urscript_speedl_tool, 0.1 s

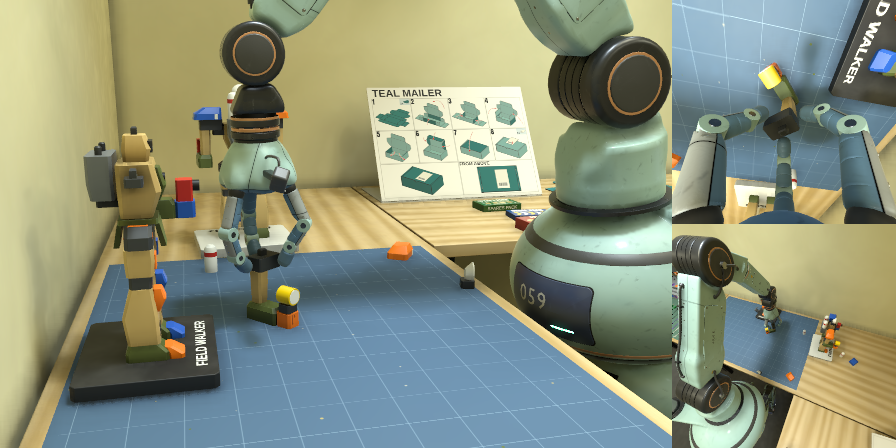R -95 237 813, 2 100 3, -99 2 12, 42, tips 0 -28 146, 25 15 147, -25 15 146. Base. Camera 1099, 0 23 97, 100 0 0

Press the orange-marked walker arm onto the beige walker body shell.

speedl(in_tool([0.000, 0.000, 0.000, 0.00, 0.00, 0.00]), a=5)
rq_move(194)
set_thumb([0.000, 0.017, 0.000])
set_index([-0.014, -0.013, 0.000])
set_middle([0.012, -0.006, 0.000])
set_base([0.000, 0.000, 0.00])
